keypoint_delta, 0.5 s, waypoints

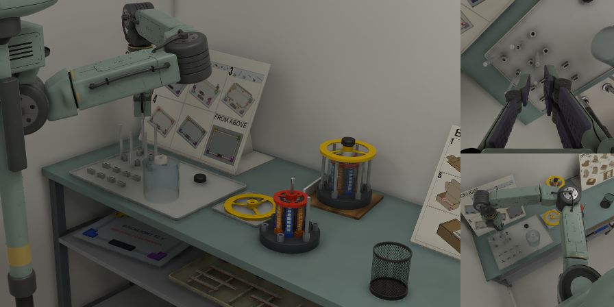R -223 652 1939, 0 100 0, 17 0 -98, 19. Camera 827, 1 37 93, 100 -2 0

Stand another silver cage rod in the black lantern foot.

R501567500
